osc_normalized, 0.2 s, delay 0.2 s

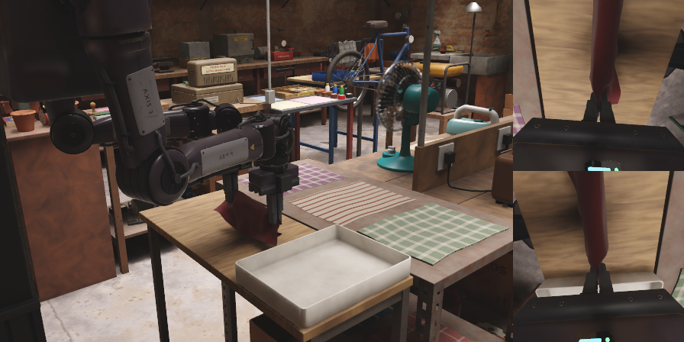R 460 -90 82, 0 -1 -100, 100 0 0, 3. L 462 96 81, 0 -1 -100, -100 1 0, 4. Base. Camera -176 -902 526, 56 77 -30, 80 -59 -3

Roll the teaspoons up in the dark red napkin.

[0.043, -0.001, -0.005, 0.002, -0.105, -0.013, 0.99, 0.034, 0.001, 0.001, 0.003, -0.101, 0.000, 0.88, 0.000, 0.000, 0.000]
